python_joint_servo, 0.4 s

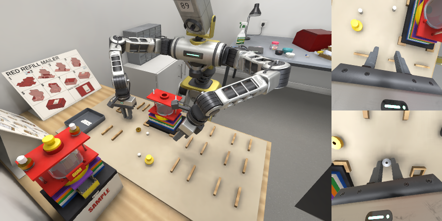R joints 105 36 -119 89 -77 70 32, 494 -197 849, 0 0 -100, 26 -96 0, 23. L joints 101 38 -105 75 -56 69 -60, 538 142 931, 0 -47 -88, -100 -1 0, 42. Torso joints 345. Base. Camera 930 335 1398, -66 -43 -62, -52 85 -3
right.servo_j([1.825, 0.635, -2.083, 1.558, -1.352, 1.219, 0.565])
right.gripper.move(0.023)
left.servo_j([1.764, 0.664, -1.833, 1.314, -0.970, 1.206, -1.041])
left.gripper.move(0.042)
torso.move(0.345)
base.move(0.000, 0.000, 0.000)

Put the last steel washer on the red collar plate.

right.servo_j([2.007, 0.616, -2.011, 1.598, -1.220, 1.392, 0.606])
right.gripper.move(0.017)
left.servo_j([1.763, 0.664, -1.833, 1.314, -0.970, 1.205, -1.042])
